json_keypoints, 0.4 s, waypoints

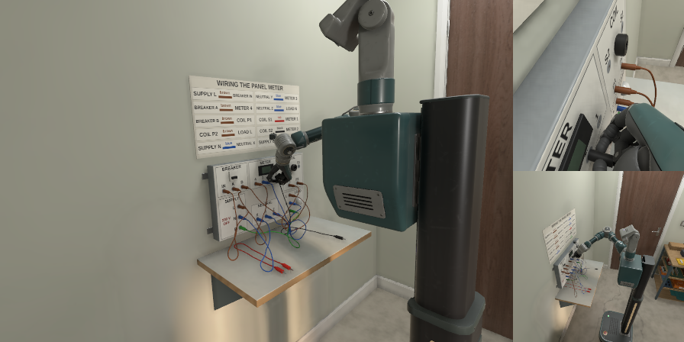R 608 -198 244, 62 31 -72, 4 -93 -36, 1, tips 15 36 105, 18 58 109, 7 45 62, -10 44 56, -22 42 51. Base. Camera -235 580 474, 76 -63 -15, -64 -76 -6
{"arm": {"points": [534.3, -234.5, 331.2, 608.0, -188.1, 248.0, 608.8, -207.4, 240.5], "thumb": [14.9, 35.8, 105.1], "index": [18.2, 57.5, 109.0], "middle": [6.5, 45.3, 62.4], "ring": [-10.1, 43.5, 55.8], "little": [-22.3, 42.2, 50.8]}, "base": [0.0, 0.0, 0.000]}

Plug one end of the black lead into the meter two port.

{"arm": {"points": [531.6, -235.7, 330.0, 605.8, -189.1, 247.4, 606.8, -207.7, 240.2], "thumb": [21.8, 58.2, 90.9], "index": [24.4, 33.8, 90.8], "middle": [6.5, 45.3, 62.5], "ring": [-10.2, 43.7, 55.6], "little": [-22.0, 42.2, 51.0]}, "base": [0.6, 0.0, 0.002]}
